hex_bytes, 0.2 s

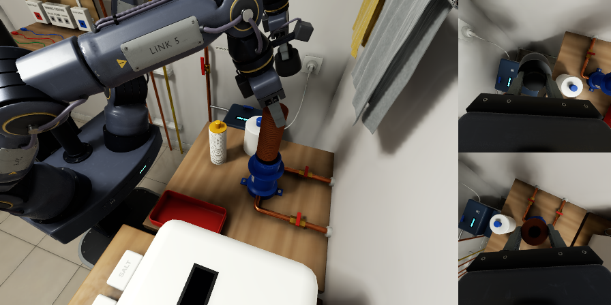R 104 315 395, 43 90 7, 17 0 -99, 53. L 178 327 708, 37 93 4, -16 10 -98, 43. Camera 615, 1 75 66, 100 -2 0

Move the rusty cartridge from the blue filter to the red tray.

64A89F7307D27F5867A388027FD804800800800BA4
